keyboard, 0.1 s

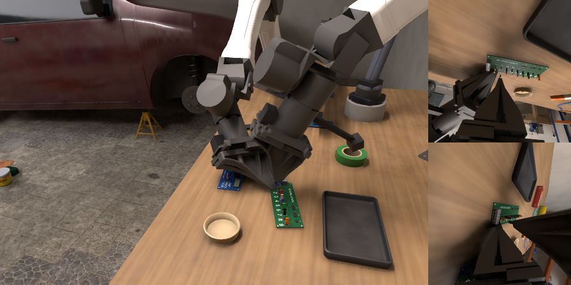R 92 367 471, 25 60 -76, 34 -79 -51, 0. L 105 339 454, -47 88 2, -5 0 -100, 0. Camera 1219, -3 50 87, 100 5 0

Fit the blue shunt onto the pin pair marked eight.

L> r2 x1
